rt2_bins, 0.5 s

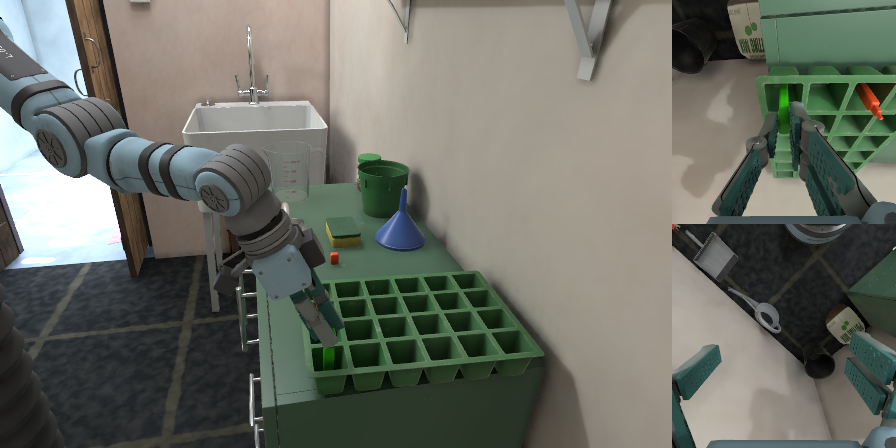R 552 -213 251, 0 0 -100, 0 100 0, 120. L 597 346 101, 31 28 -91, -66 75 0, 12. Camera 853 -14 472, -50 75 -44, 83 56 1

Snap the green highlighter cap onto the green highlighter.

0 128 128 128 128 128 128 0 128 128 124 128 128 128 185
